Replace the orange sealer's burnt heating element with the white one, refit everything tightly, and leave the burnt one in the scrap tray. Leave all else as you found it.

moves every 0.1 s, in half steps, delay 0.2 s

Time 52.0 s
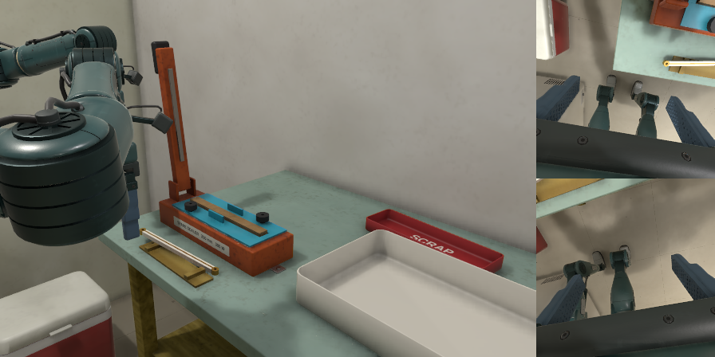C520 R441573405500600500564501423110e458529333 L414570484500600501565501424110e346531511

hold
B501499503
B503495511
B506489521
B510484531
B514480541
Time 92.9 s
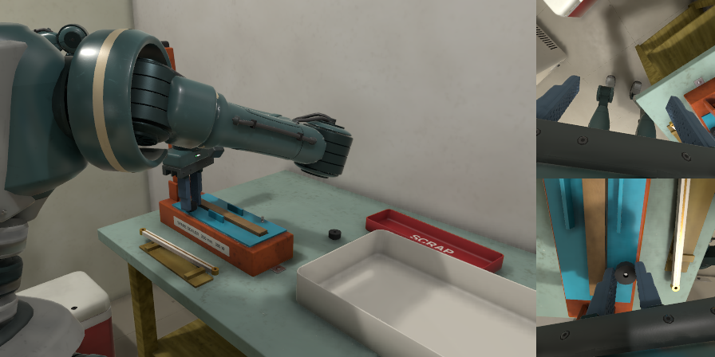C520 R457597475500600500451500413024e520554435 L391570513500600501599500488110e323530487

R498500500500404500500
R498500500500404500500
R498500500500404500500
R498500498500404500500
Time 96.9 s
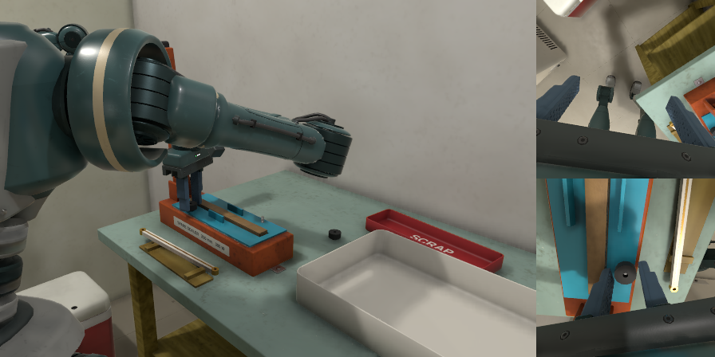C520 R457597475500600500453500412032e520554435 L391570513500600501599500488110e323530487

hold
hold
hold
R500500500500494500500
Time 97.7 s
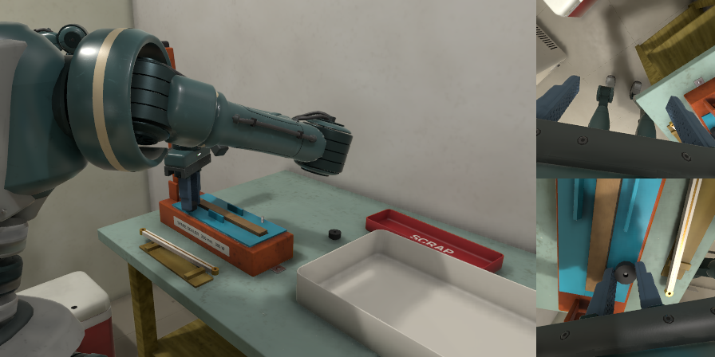C520 R457597475500600500472500404025e520553435 L391570513500600501599501488110e323530487

R500500500500404500500
R500500500500406500500
R500500498500406500500
R500500498500404502500
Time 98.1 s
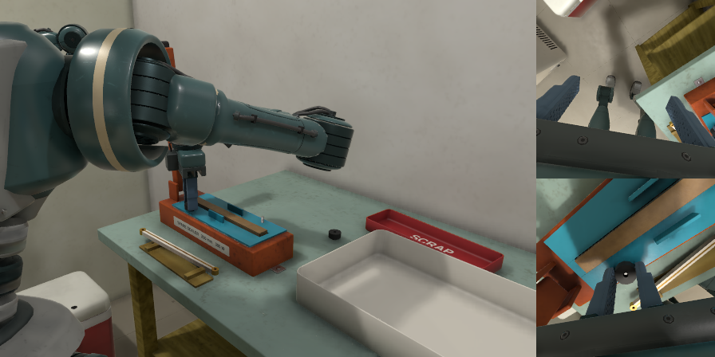C520 R457597475500600500542500409025e521551435 L391570513500600501599501488110e323530487

R500500498500402502500
R500500498500404502500
R500500498500404502500
R500500498500404502500
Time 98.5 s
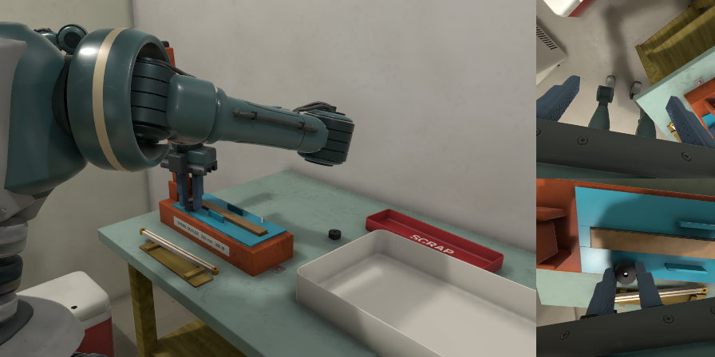C520 R457597475500600500592500461025e521549436 L391570513500600501599500488110e323530487

R500500498500404502500
R500500498500404502500
R502500498500406502500
R502502498500412500500
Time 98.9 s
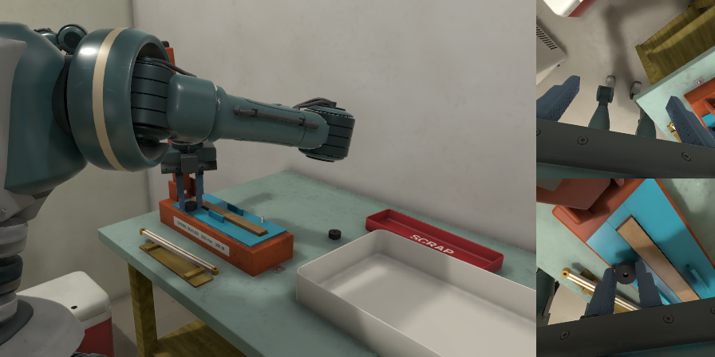C520 R457597475500600500595500532025e521547436 L391570513500600501599500488110e323530487

R502502498500444500500
hold
hold
R502502498498500500500
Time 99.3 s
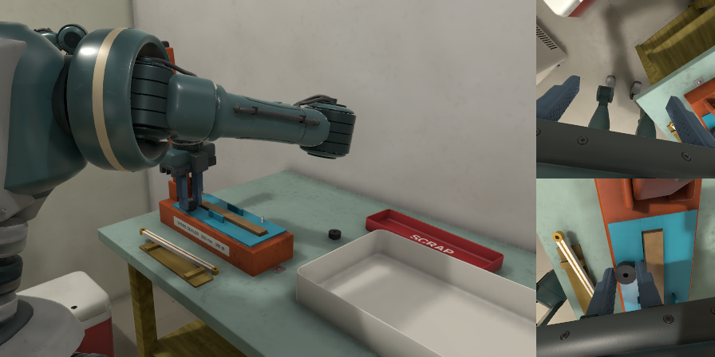C520 R457597475499600500567500574025e522546436 L391570513500600501599500488110e323530487

hold
hold
R502502498498500500510
R502502498500500500507
R500500500500502500500
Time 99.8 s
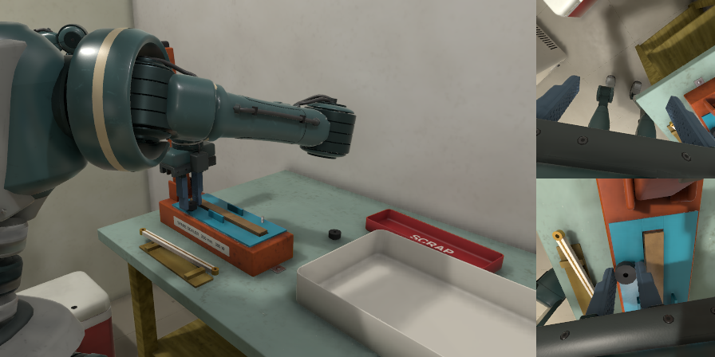C520 R457597475499600500566501575027e522546436 L391570513500600501599500488110e323530487

hold
R500500500500508500500
R500500500500540500500
R500500500500576500500
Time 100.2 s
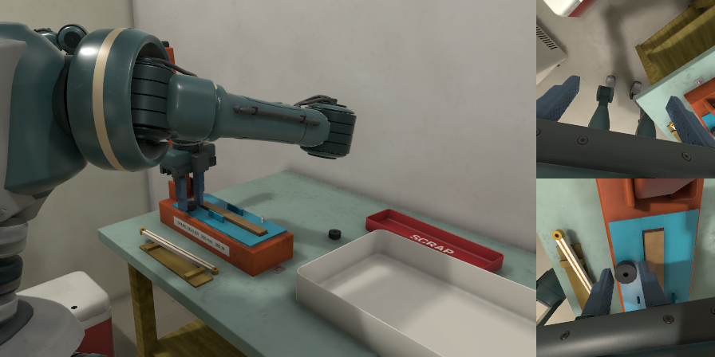C520 R457597475499600500567501574032e522546436 L391570513500600501599500488110e323530487

R500500500498592500500
R500500500498596500500
R500500500500594500500
R500500500500594500500
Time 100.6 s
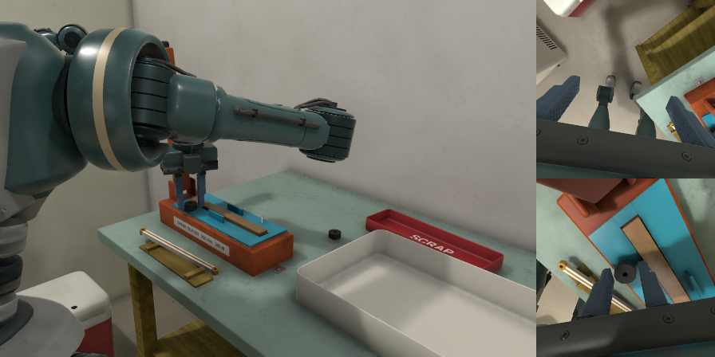C520 R457597475499600499597501526032e522548436 L391570513500600501599500488110e323530487

R500500500500594500500
R500500502500596500500e496502503
R500500502500596500500
R500500500500594500500
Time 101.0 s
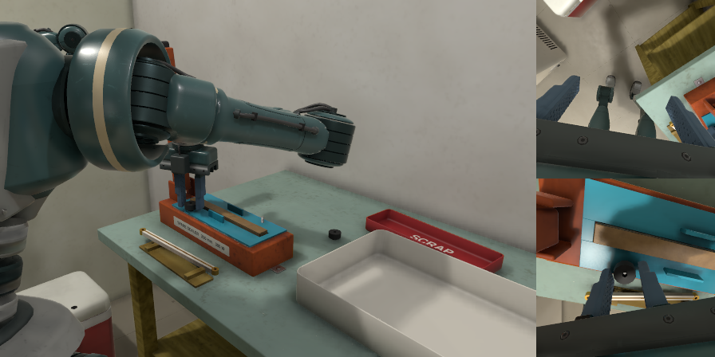C520 R457597475499600500590501456032e521550435 L391570513500600501599500488110e323530487

R500500500500596500500
R500500500500596500500
R500500500500594500500
R500500498498594500500
